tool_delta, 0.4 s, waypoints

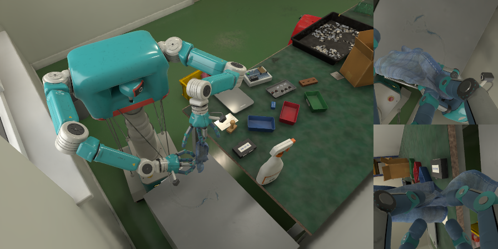R -24 916 514, 89 35 30, -46 66 59, 34, tips 0 -24 123, 23 0 123, 0 24 123, -24 0 123. L 16 786 535, 2 91 -41, 40 -38 -83, 0, tips 0 9 125, 75 0 122, 0 -3 126, -75 0 122. Camera 1756, -4 79 62, 100 5 0

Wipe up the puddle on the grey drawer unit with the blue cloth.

R500500500t500500500i500500500m500500500r500500500 Lt500468474i501500500m500545456r500500500
